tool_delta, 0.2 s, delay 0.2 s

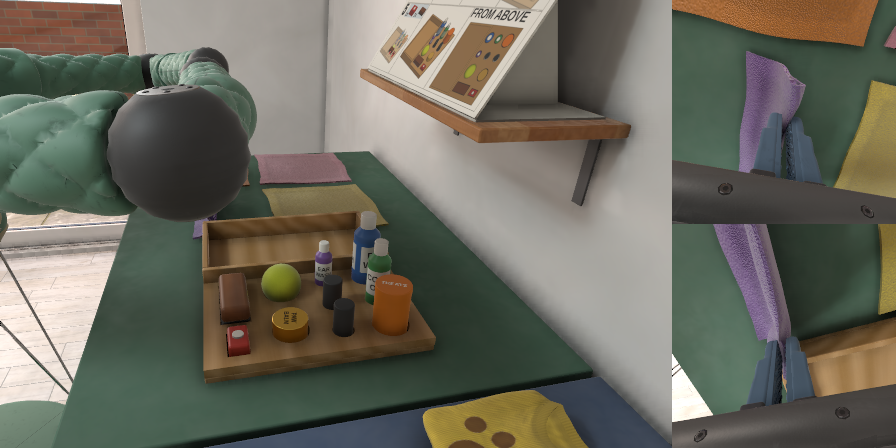R -236 359 876, 0 100 -1, 98 1 20, 6. L -271 360 1051, 0 100 0, 98 0 20, 7. Base. Camera 460, 2 44 90, 100 -4 0

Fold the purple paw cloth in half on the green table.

R502531516500500500501 L503531516500500500501 B500500500
